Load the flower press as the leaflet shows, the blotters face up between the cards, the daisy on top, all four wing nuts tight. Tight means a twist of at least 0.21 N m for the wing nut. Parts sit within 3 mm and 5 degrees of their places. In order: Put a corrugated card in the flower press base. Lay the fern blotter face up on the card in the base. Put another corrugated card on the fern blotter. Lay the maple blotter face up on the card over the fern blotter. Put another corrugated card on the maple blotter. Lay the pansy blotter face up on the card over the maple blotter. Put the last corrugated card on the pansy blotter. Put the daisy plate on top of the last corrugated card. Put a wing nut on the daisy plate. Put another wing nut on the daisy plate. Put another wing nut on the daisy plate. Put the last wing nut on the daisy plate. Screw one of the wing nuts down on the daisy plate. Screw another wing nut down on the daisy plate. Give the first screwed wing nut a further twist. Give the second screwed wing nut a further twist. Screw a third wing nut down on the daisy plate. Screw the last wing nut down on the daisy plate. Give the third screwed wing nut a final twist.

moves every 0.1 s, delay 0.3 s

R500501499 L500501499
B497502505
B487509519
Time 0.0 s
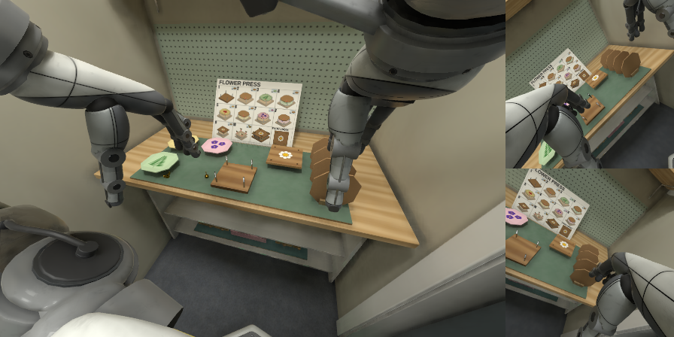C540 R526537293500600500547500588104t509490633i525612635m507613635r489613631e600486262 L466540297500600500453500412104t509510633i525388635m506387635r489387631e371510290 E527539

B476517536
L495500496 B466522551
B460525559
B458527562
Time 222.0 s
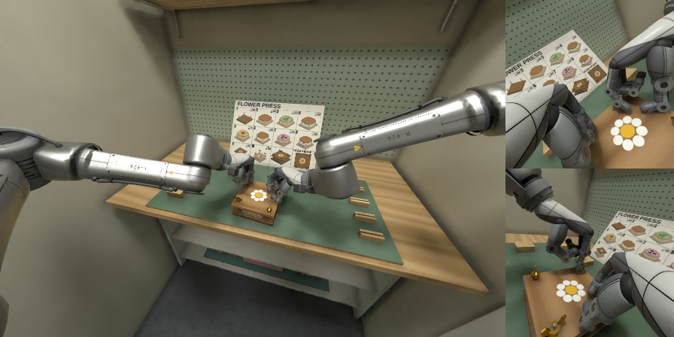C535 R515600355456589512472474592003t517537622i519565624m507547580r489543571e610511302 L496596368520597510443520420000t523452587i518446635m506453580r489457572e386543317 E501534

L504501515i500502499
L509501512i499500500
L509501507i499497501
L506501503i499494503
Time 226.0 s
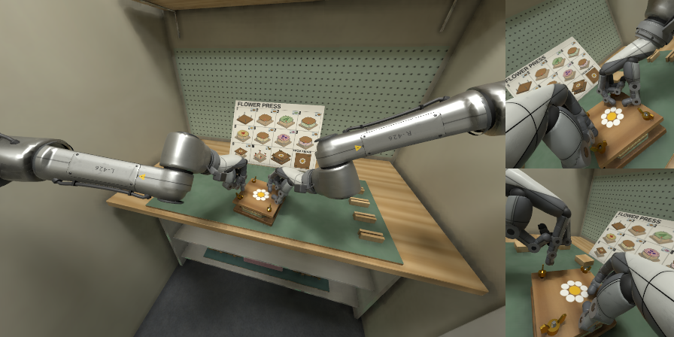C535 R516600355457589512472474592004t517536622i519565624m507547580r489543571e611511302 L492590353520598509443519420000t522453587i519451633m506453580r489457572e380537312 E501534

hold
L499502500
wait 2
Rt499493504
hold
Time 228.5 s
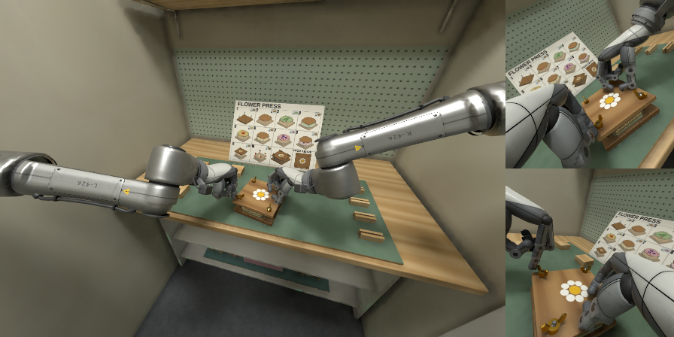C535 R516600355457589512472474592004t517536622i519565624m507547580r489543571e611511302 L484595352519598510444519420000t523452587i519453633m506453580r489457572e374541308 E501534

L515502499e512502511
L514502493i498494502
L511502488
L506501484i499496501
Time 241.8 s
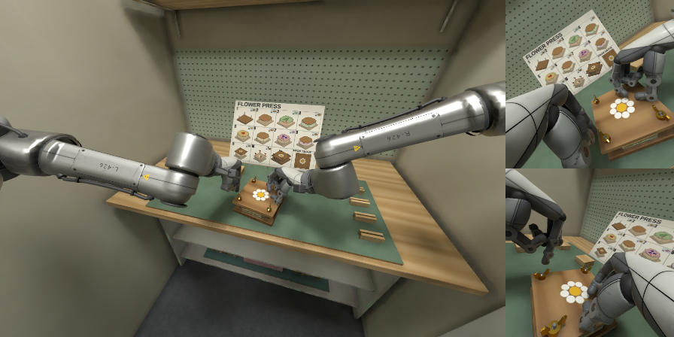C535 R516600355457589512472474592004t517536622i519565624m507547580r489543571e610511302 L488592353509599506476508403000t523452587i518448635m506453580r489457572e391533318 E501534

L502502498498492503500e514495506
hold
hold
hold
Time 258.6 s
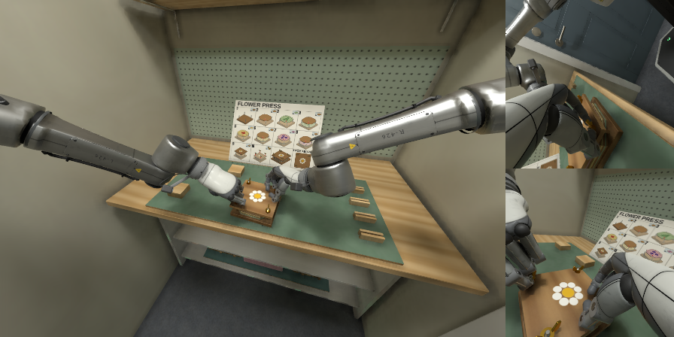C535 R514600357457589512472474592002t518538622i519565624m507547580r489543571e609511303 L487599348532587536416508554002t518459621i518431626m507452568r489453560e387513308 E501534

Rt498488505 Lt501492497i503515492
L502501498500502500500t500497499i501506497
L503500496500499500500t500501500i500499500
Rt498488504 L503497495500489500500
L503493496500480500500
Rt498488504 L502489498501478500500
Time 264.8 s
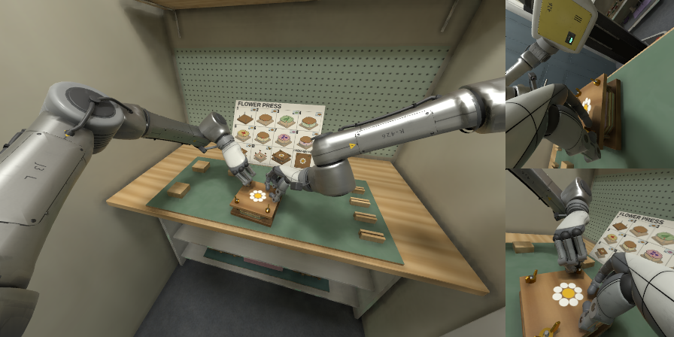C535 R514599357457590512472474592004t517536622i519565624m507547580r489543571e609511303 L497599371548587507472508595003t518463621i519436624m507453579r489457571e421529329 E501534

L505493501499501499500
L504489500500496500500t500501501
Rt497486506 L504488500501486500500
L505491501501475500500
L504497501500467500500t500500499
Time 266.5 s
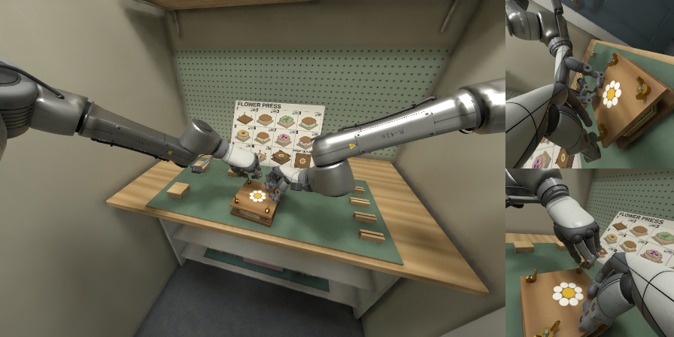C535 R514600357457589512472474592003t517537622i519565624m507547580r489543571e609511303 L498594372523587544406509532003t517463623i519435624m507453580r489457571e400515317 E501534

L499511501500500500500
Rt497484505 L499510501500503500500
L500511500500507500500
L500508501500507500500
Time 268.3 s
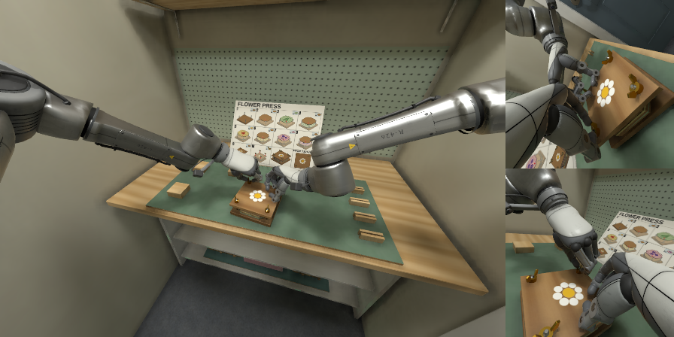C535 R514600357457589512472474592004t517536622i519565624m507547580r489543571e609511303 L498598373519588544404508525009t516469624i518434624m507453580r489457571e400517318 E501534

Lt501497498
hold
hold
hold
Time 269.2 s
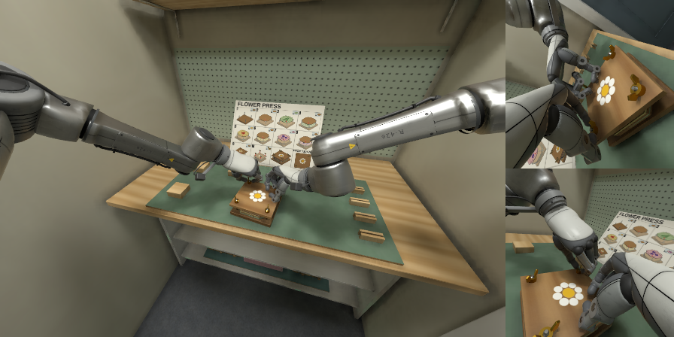C535 R514600357457589512472474592004t517536622i519565624m507547580r489543571e609511303 L498599373521587545404509527003t517463622i519436624m507453580r489457571e399518318 E501534

L500502501500517500500m500500497r500500497
L500502501500518500500t500496499m500500496r500500497
L501501501500518500500t500495498i501506497m500500497r500500497
L502501501500514500500t500494498i501508496m500500497r500499498
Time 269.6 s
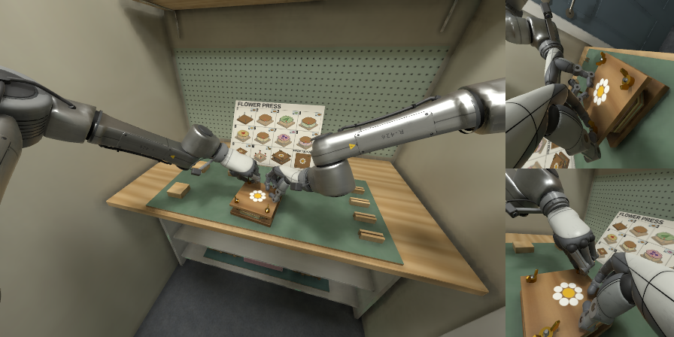C535 R514600357457590512472474592004t517536622i519565624m507547580r489543571e609511303 L498599373530587539412509547003t517463622i519436624m507453578r489456570e401521320 E501534

L502501501500510500500i502510495r500499498
R500501500500500500500 L500501499500496500500t500493499i502512495m500500498r500499498
Lt500493499i502513494m500500498
Lt500493499i502513494r500500498
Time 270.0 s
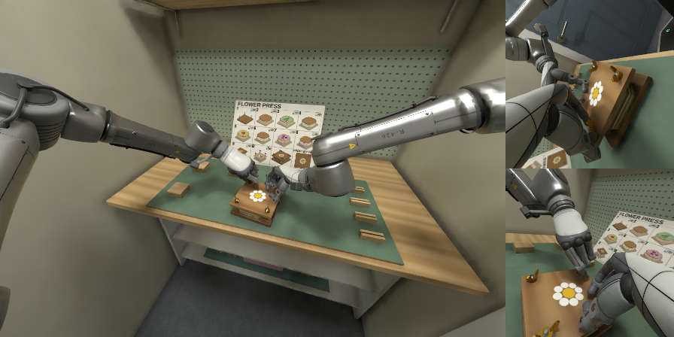C535 R514600357457590512472474592004t517536622i519565624m507547580r489543571e609511303 L498599373537587532423509564004t518463621i518433625m507453575r489456566e404523322 E501534

Rt499491502 Lt501492498i503514493
Rt499492502 Lt500491497m500500499
R501507498t499494501 Lt500490497i503515492m500500498r500499499
R501510498t499495501 Lt500489497i503516492r500499499
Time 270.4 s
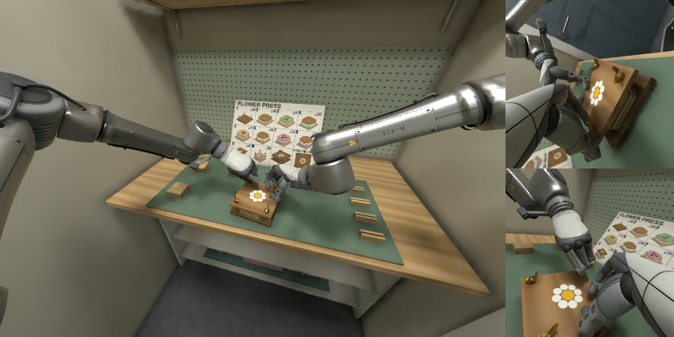C535 R514598357457590511471475592010t516530625i519565624m507547580r489543571e608509302 L498599372535587535419509558003t518462621i518434625m507453573r489455564e402522321 E501534

R501512499t499496501 Lt500489497i503517491m500499498r500499498
R500513500t499496502 Lt500488496
R500513501t499496502 L500501499500504500500t501487495i504517490m500499498r500499498
L500501499500508500500t501487495
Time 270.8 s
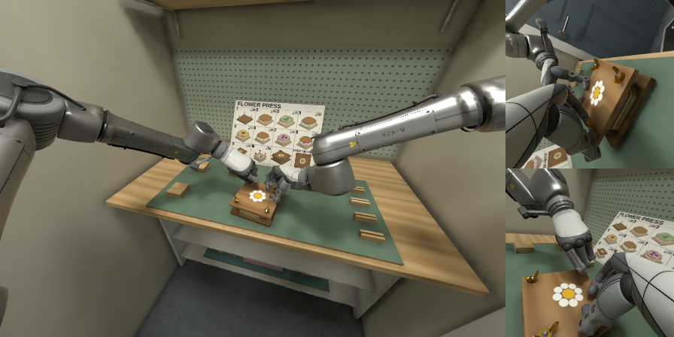C535 R514599357457590511471475592007t517533623i519565624m507547580r489543571e608510303 L498599373534587535419509558003t518462622i518434625m507452571r489454563e402522321 E501534

Rt499496503 L500501499500511500500t501487496
L500501499500512500500t501487496i503519489m500500499
Rt499497504 L500501498500510500500t500486496i503521488r500500499
Lt501486496i504523487
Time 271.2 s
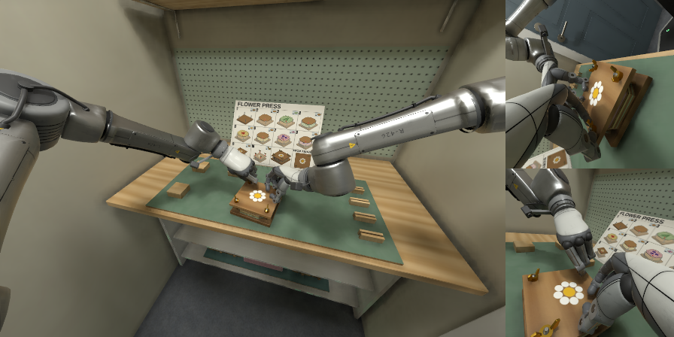C535 R514600357457590511471475593006t517534622i519565624m507547580r489543571e608510303 L498599373537587532424509564004t518462621i519432626m507451569r489453561e404523322 E501534

Rt499497504 Lt501484495i504522488
Rt499497504 Lt501484495
Lt501485495
L501501497501504500500t501485495
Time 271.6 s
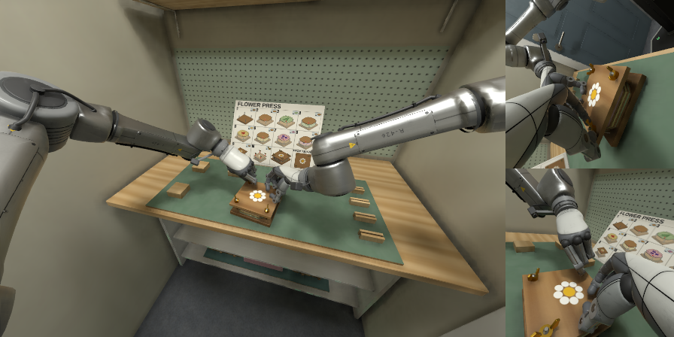C535 R515600357457590511471475593005t517535622i519565624m507547580r489543571e608510303 L498599373539587529428509568004t518462621i519431626m507451568r489453560e405524323 E501534

R500509501t498492504i499504499 L501501497501502500500t501488496i502520489m500500501r500500501
R500507499t498487504i499508500 L500501497501497501500t499501500i500508494m500501505r500502505
R500502498t497481503i499510499 L500499497502490501500t497515501i498493496m500502508r500503507
R500496498t496475502i499511500 L500494497502484501500t497520501i498486497m500500507r500501506
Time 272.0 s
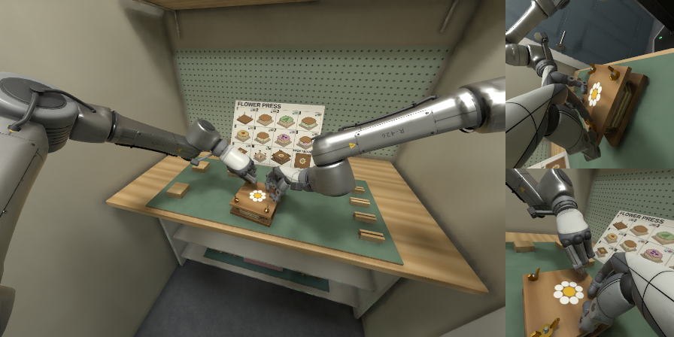C535 R515600356457590511471475593004t517536622i519566624m507547580r489543571e608510303 L498599373539587530426511566004t518461621i520431627m507451568r489453560e405524323 E501534

R503488496500501500500t495472501i498510500 L497484496501485500500t497519501i498484499m500500507r500501506
R507480492500502499500t497478499i499507500 L494473494500491500500t498509500i498491500m500500505r500501505
R514474487499504498500t500497498e500468476 L488468492500496500500
R522472481497507496500t502509499 L479467489i500501500
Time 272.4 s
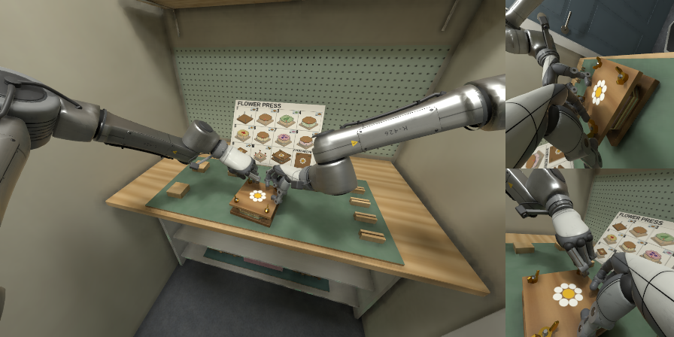C535 R515597355458590511472475593033t514514624i517579623m507547580r489543571e609508300 L497596372531587538414509550027t515479622i517419623m507452577r489456568e400519318 E501534

R527473476496509494500t502512499 L469471487t500499500
R529474475497509494500 L463477489e478484475
R525479478497507495500t501504499e509479464 L467484493
R517486484497505496500e512493476 L476491497
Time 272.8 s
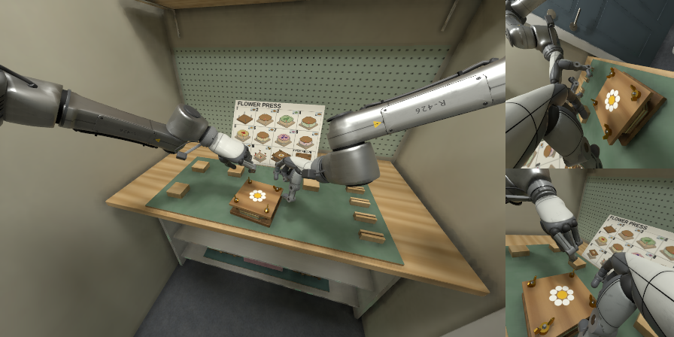C535 R524585348463592512480479596033t514515623i516582623m507547580r489543571e610493287 L488582369530587540412509546030t514481622i516417623m507453580r489457571e393510309 E501534

R510493492498503497500t500501500e509500488 L486498499
Re503500496 L494500500
hold
hold
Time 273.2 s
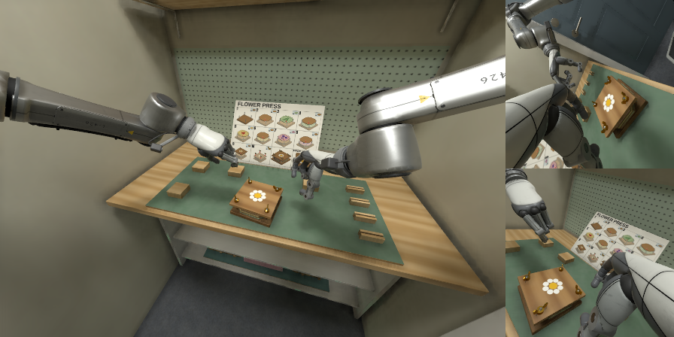C535 R532578341469594512487483598030t515519622i516582623m507547580r489543571e615489275 L477577367530587539412509547029t515481622i516418623m507453580r489457571e386507303 E501534

hold
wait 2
L500500498
hold
hold
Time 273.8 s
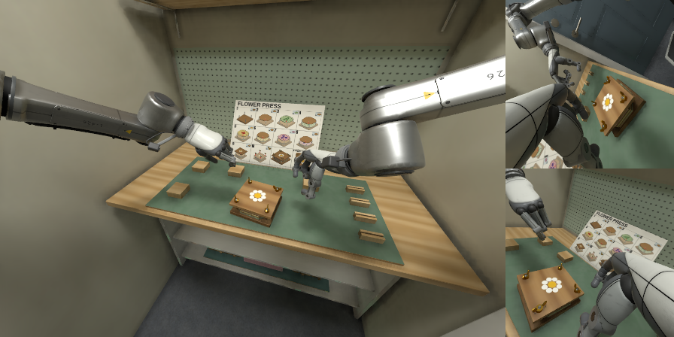C535 R532578341470595512487484598030t515519622i516582623m507547580r489543571e615489275 L477577367530587539412509547029t515481622i516418623m507453580r489457571e386507302 E501534

hold
hold
hold
hold
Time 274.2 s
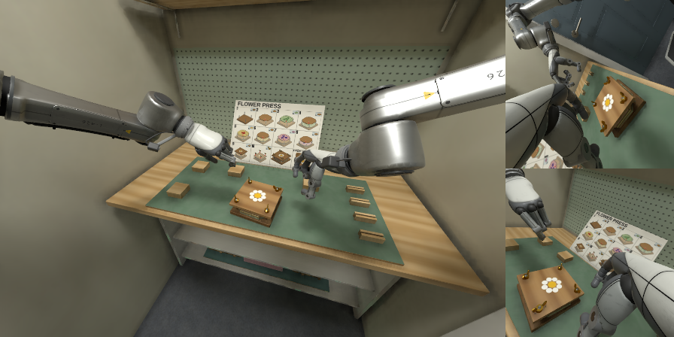C535 R532578341470595512487484598030t515519622i516582623m507547580r489543571e615489275 L477577367530587539412509547029t515481622i516418623m507453580r489457571e386507302 E501534

hold
hold
hold
hold
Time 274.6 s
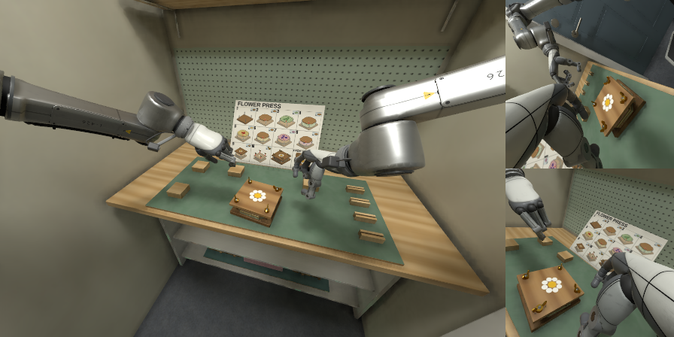C535 R532578341470595512487484598030t515519622i516582623m507547580r489543571e615489275 L477577367530587539412509547029t515481622i516418623m507453580r489457571e386507302 E501534

hold
hold
hold
hold
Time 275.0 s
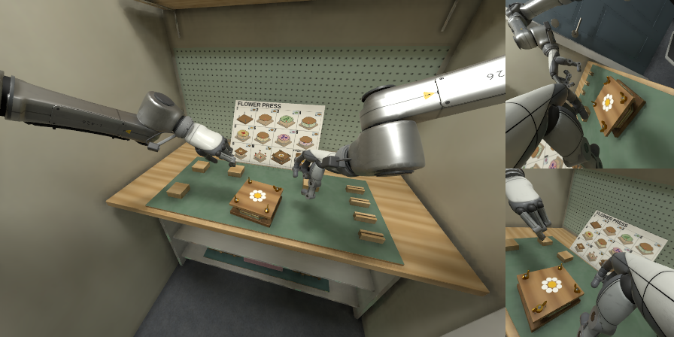C535 R532578341470595512487484598030t515519622i516582623m507547580r489543571e615489275 L477577367530587539412509547029t515481622i516418623m507453580r489457571e386507302 E501534

done
